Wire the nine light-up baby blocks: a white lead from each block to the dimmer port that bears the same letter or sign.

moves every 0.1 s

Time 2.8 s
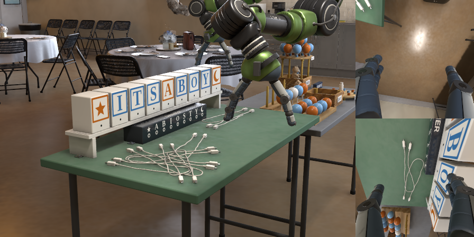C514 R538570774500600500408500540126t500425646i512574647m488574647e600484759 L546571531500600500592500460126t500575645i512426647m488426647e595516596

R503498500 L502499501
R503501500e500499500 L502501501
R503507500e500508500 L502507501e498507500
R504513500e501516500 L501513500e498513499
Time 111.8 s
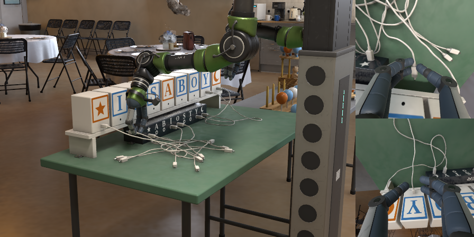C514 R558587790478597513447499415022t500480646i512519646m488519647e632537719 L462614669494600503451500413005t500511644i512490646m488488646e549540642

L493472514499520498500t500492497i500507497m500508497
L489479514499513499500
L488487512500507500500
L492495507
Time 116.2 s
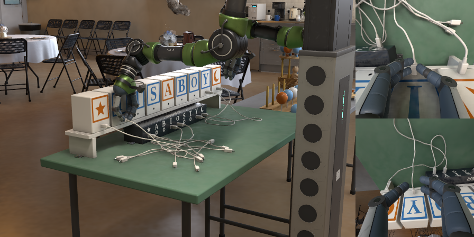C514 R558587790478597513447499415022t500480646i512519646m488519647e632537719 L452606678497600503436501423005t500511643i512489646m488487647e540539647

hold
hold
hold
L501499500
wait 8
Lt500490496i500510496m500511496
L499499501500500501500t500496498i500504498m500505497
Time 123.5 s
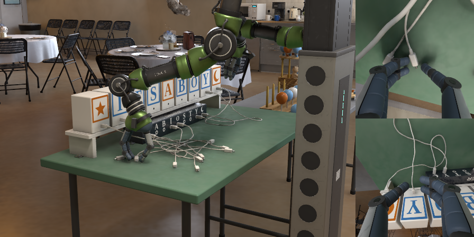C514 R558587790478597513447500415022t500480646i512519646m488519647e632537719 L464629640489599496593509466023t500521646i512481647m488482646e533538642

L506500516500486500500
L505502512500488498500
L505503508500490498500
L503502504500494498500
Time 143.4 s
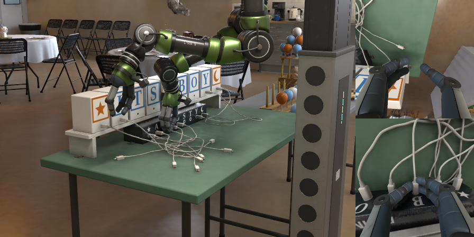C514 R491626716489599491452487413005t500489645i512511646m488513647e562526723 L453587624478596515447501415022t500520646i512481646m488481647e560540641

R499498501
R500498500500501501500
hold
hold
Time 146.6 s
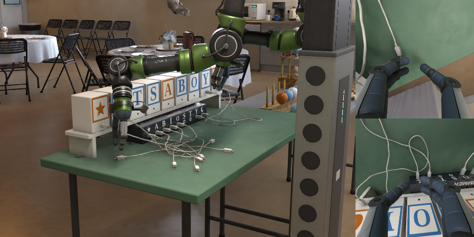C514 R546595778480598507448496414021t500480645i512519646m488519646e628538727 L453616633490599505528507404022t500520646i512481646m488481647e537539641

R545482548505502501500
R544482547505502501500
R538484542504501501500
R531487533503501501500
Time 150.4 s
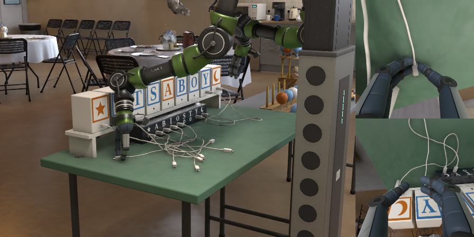C514 R565587801478597514447500416021t500480645i512519646m488519646e627537717 L453630647491599504529507405008t500514646i512488647m488489648e529537645

Lt500488495i500511496m500511496
Lt500482492i500514494m500514493
hold
Lt500484493
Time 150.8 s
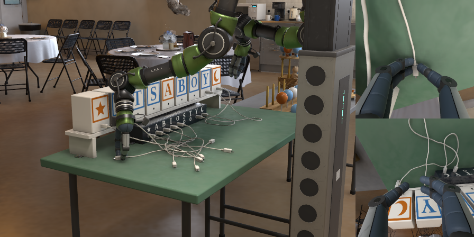C514 R564587801478597514447500416021t500480645i512519646m488519646e627537717 L453630647490599504529507405005t500513645i512490646m488490647e529537645

hold
L501498497
L503494493
L505489486
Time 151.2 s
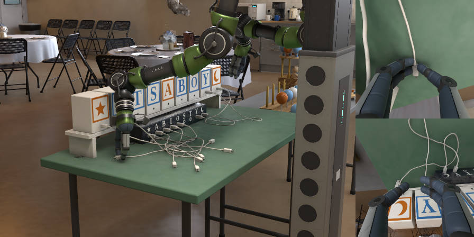C514 R564587801478597514447500416021t500480645i512519646m488519646e627537716 L453629646490599505529507405005t500513645i512490646m488490647e530538645

L507485478499499500500
L513481475499497500500
L519476478498494500500
L524474483498493499500
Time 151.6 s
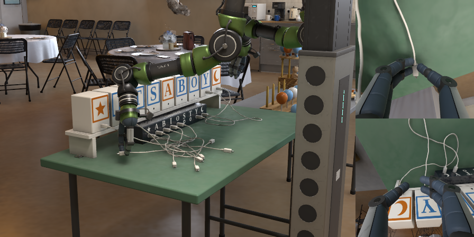C514 R564587801478597514447500416021t500480645i512519646m488519646e627537716 L458622639490599503533506406005t500513645i512490646m488490647e537539642

L525474489497493499500
L520480493498495499500
L512488496
hold
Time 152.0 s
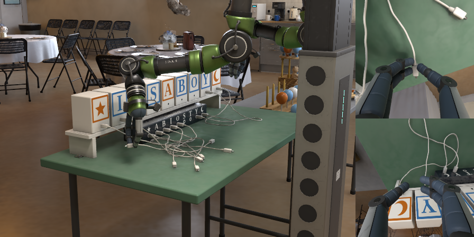C514 R565587801478597514447500416021t500480645i512519646m488519646e627537717 L464616636491600500538504408005t500513645i512490646m488490647e545540641

L502499499500499500500
hold
hold
hold
L510491507500504500500
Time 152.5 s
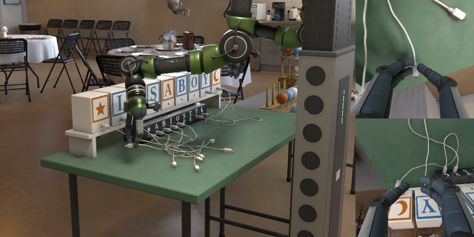C514 R564587801478597514447500416021t500480645i512519646m488519646e627537717 L464616636491600500539504408005t500513645i512490646m488490647e545540641

L519483516500509500500
L530476526499513500500
L535475534499516500500
L537478541500517499500
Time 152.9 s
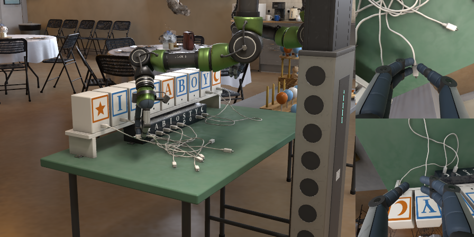C514 R564587801478597514447500416021t500480645i512519646m488519646e627537716 L472609644491600500527503404005t500513645i512490646m488490647e555540640

L537484547500517499500
L535490550500517499500
L534495552500518499500
L533496553500518499500
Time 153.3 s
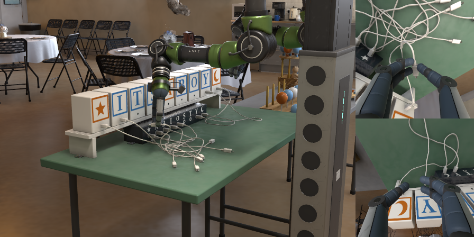C514 R565587801478597514447500416021t500480645i512519646m488519646e627537717 L484605662492600501506501400005t500513645i512490646m488490647e561540635

L533497553500518499500
L531498554501518499500
L529498555501518498500
L525500557502517496500
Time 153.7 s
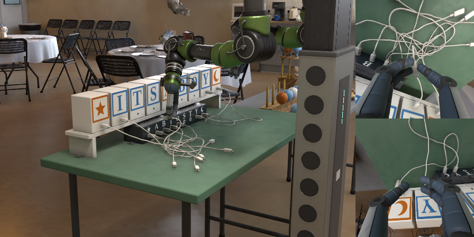C514 R565587801478597514447500416021t500480645i512519646m488519646e627537717 L494604681493600502484501401005t500513645i512490646m488490647e558540633

L522501559502517495500
L520502560501517497500
L519501560500518501500
L519501560499518503500
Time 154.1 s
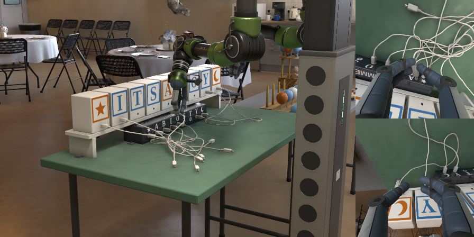C514 R564587801478597514447500416021t500480645i512519646m488519646e627537717 L500605702497600503464502407001t500511644i512497644m488489647e551540642

L518501560499518502500
L516502560500517501500
L512502560500517500500
L502501556500516500500
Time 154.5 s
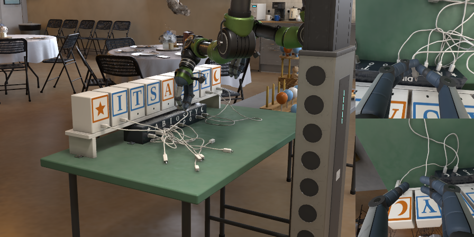C514 R565587801478597514447500416021t500480645i512519646m488519646e627537717 L505605723495600503445500417000t500510644i512500642m488488647e546539656

L493501551500515500500
L487500540
L485500528501505500500
L489500515
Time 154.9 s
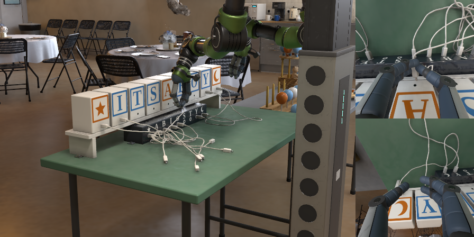C514 R565587801478597514447500416021t500480645i512519646m488519646e627537716 L501606739496600503434499425000t500510644i512500642m488488647e542535670

hold
hold
hold
hold
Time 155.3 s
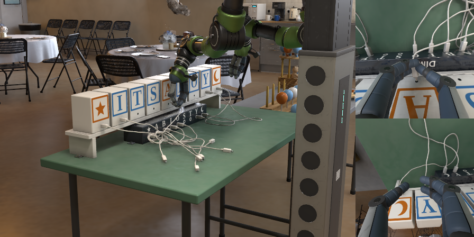C514 R565587801478597514447500416021t500480645i512519646m488519646e628537716 L500606740496600503434500425000t500510644i512500642m488488647e541534671

hold
L500499499
L499498500
L497498501
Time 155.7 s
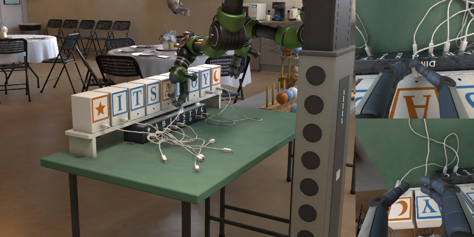C514 R565587801478597514447500416021t500480645i512519646m488519646e627537716 L499606740496600503434500425000t500510644i512500642m488488647e541534671

L495498502
L494499502
L494499503
L495499503
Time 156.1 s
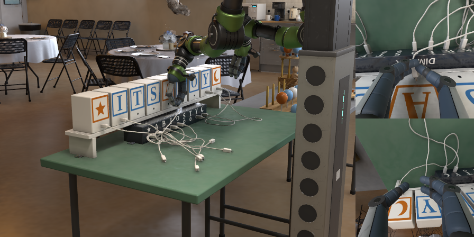C514 R565587801478597514447500416021t500480645i512519646m488519646e627537716 L497606741496600504434500425000t500510644i512500642m488488647e540534673

L495499503
L494498503
L493498505
L492497506
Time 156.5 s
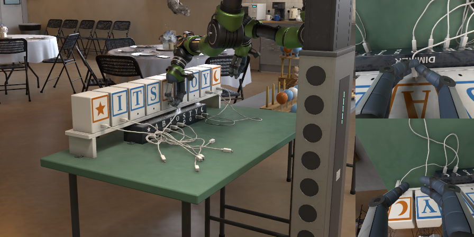C514 R565587801478597514447500416021t500480645i512519646m488519646e627537716 L496606742496600503434500425000t500509643i512500642m488487648e539533674

L492498505
L493499505
L494499505
L494499505
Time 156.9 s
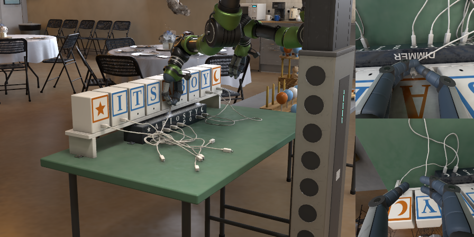C514 R564587801478597514447500415021t500480645i512519646m488519646e627537717 L493606744496600503434500425000t500508643i512500642m488487648e538532676

L494499505
L492499506
L491499507t500490496i500502500m500517493
L490498508
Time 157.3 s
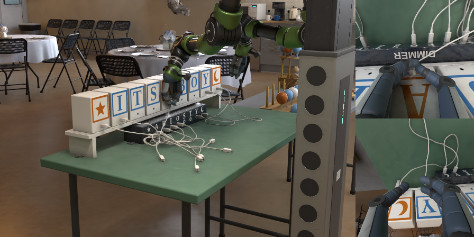C514 R565586800478597514447500416021t500480645i512519646m488519646e627537716 L493606744495600504434499425000t500508643i512500642m488487648e537531677

L498501500
L499500501
hold
Lt500489495m500517493
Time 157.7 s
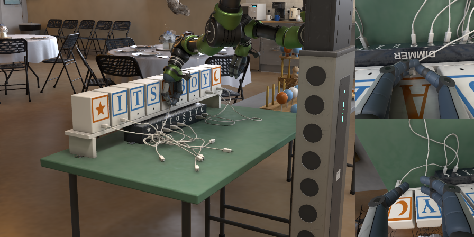C514 R565587801478597514447500416021t500480645i512519646m488519646e627537717 L493606744495600504434499425000t500508643i512500643m488487648e538532676

hold
hold
L498498502
hold
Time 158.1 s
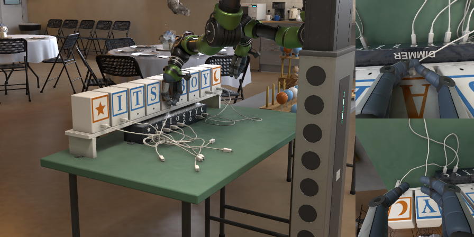C514 R565587801478597514447500416021t500480645i512519646m488519646e627537717 L493606744495600504434499425000t500508643i512500643m488487648e538532676

hold
hold
hold
hold
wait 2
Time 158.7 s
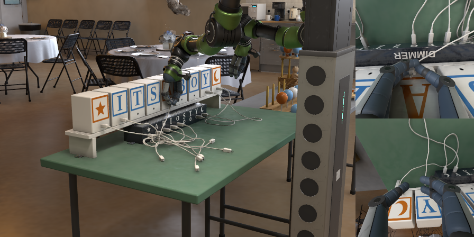C514 R565587801478597514447500416021t500480645i512519646m488519646e627537717 L493606744495600504434499425000t500508643i512500643m488487648e538532676

hold
hold
hold
hold
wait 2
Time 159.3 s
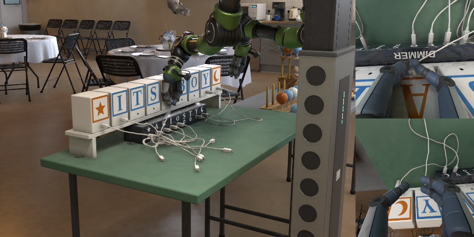C514 R565587801478597514447500416021t500480645i512519646m488519646e627537717 L493606744495600504434499425000t500508643i512500643m488487648e538532676

hold
hold
hold
hold
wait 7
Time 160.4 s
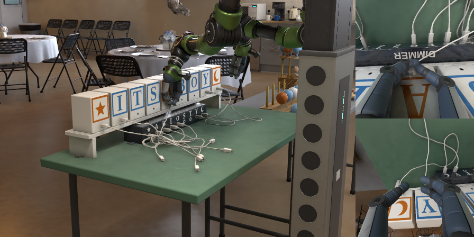C514 R565587801478597514447500416021t500480645i512519646m488519646e627537717 L493606744495600504434499425000t500508643i512500643m488487648e538532676

hold
hold
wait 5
L505499497
L512499492500502499500
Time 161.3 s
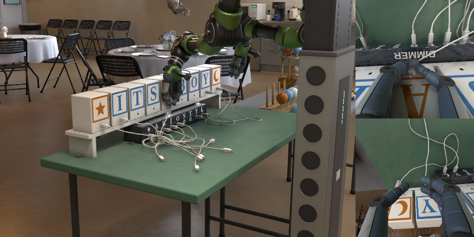C514 R565587801478597514447500416021t500480645i512519646m488519646e627537717 L493606744495600504434500425000t500508643i512500643m488487648e538532676

L523501485500510499500
L532503480500521499500
L540507480501534499500
L543512483501545499500
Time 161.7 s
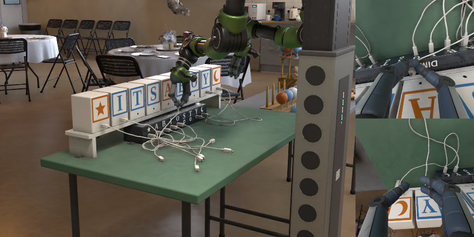C514 R564587801478597514447500416021t500480645i512519646m488519646e628537716 L503607739497600505420501441000t500508643i512500643m488486648e544536665

L543516486502551499500
L543519488502553498500
L542521490502553498500
L540524493501552498500
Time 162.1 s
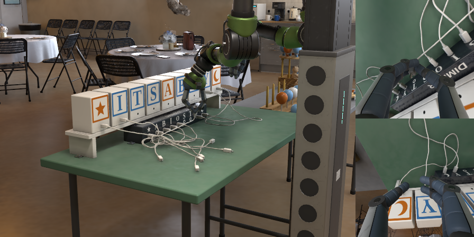C514 R565587801478597514447500416021t500480645i512519646m488519646e627537717 L518613735503600506400503499000t500508643i512500643m488486648e550540649

L536527495501550498500
L531528497501546498500
L523525498501533499500
L517521500502518499500
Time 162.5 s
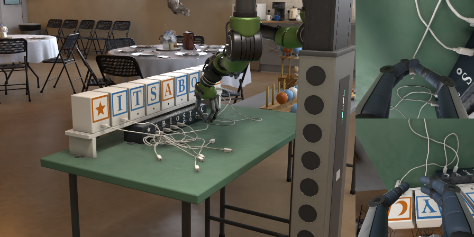C514 R565587801478597514447500416021t500480645i512519646m488519646e627537717 L529623735507600504414504552000t500507643i512500643m488486648e551540642

L512515502501507499500
L508511504501502499500
L506508505
L505507505t500491496m500519492
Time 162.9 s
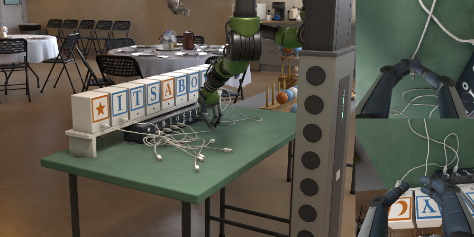C514 R564587801478597514447500416021t500480645i512519646m488519646e627537717 L533627736508600504418504557000t500508643i512502642m488486648e551540643

L505507505
L504506504
L503504502t500489495
Lt500491496i500499501m500514494
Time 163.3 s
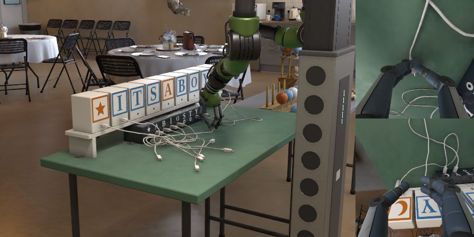C514 R565587801478597514447500416021t500480645i512519646m488519646e627537717 L534629738508600504418504557000t500507643i512502642m488489648e551540646

Lt500498499m500503499
Lt500502500i500500499m500496501
Lt500504501i500498500m500494502
Lt500505501i500497500m500493501
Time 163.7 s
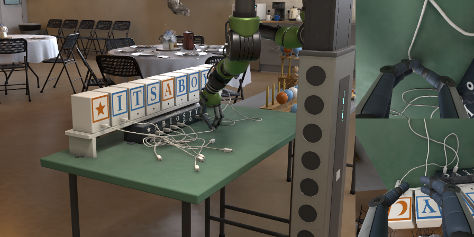C514 R565587801478597514447500415021t500480645i512519646m488519646e627537717 L534629738508600504418504557000t500508643i512502641m488488648e551540646

L501502499t500506501i500495500m500493500
Lt500512502i500486503m500494499
Lt500514503i500483505m500496499
Lt500510502i500479507m500499499
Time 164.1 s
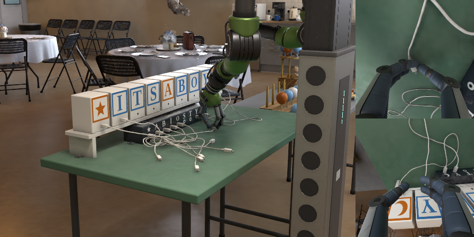C514 R565587801478597514447500416021t500480645i512519646m488519646e627537717 L534629738508600505418504557013t500519644i512497640m488481647e551540646

Lt500501501i500478508
Li500478507
Li500476508m500502499
Li500475507
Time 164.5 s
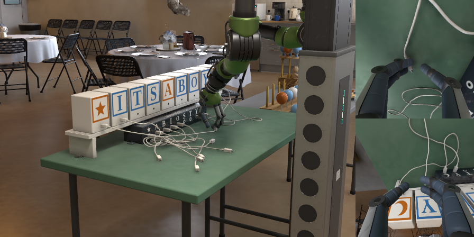C514 R565587801478597514447500416021t500480645i512519646m488519646e627537717 L534628738508600505418504557020t500520645i512488643m488479647e551540646

Li500476507
Li500477506m500505499
Li500478506
Li500478506m500508498
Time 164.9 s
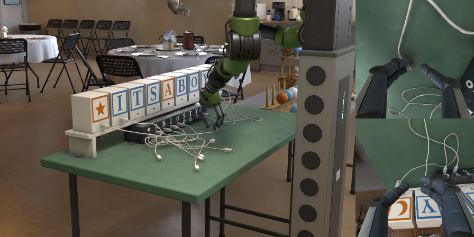C514 R565587801478597514447500415021t500480645i512519646m488519646e627537717 L534628738509600504418505557023t500520645i512483645m488476648e551540646

Lm500509498
L501504497i500478506m500511498
L502496497500496501500i500477506m500512497
L505487496500491501500m500513497
L511480494500481501500m500514496
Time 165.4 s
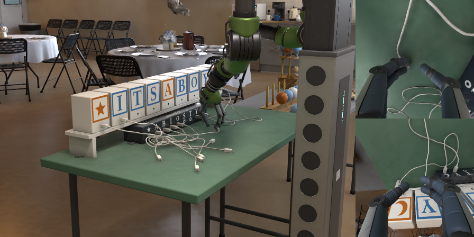C514 R565587801478597514447500416021t500480645i512519646m488519646e627537717 L535627738508600504416505554026t500520645i512471650m488481647e551540645

L515479493500474502500i500499500m500504499
L513485494500479502500i500515497m500496501
L507492496i500518496
L503497498500496500500m500495501
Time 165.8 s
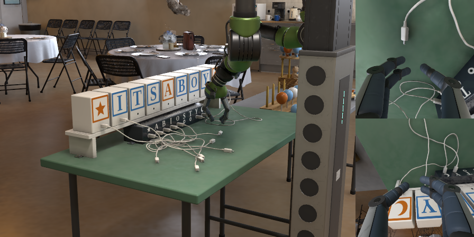C514 R565587801478597514447500416021t500480645i512519646m488519646e627537717 L539621736505600506406503533023t500520645i512475649m488484646e552540644

Li500506498
hold
hold
L501501489499501503500
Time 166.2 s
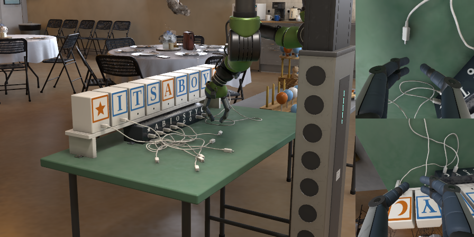C514 R565587801478597514447500416021t500480645i512519646m488519646e627537717 L539621736505600506405503532022t500520645i512481647m488482646e552540644

L502502479498503506500
L503503469497504509500
L503503465497504510500
L503505463497504511500
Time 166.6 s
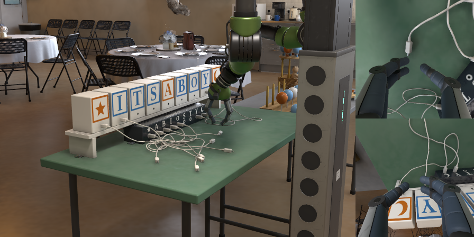C514 R565587801478597514447500415021t500480645i512519646m488519646e627537717 L540622727497600503406496535022t500520645i512481647m488482646e551540638

L502508466497504510500
L501513476498503507500
L500517487
L499517495
